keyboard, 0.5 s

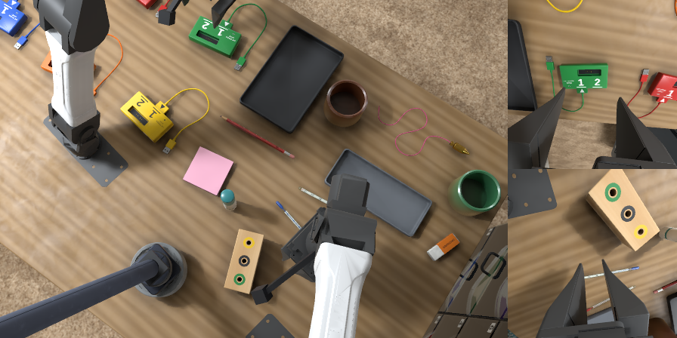R 54 918 50, -16 99 3, -69 -14 71, 28. L -116 891 531, 1 100 0, -77 0 64, 75. Camera 1002, -1 97 24, 100 1 0

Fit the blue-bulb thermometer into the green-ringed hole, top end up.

R> d5 w18 k1 e19 j7
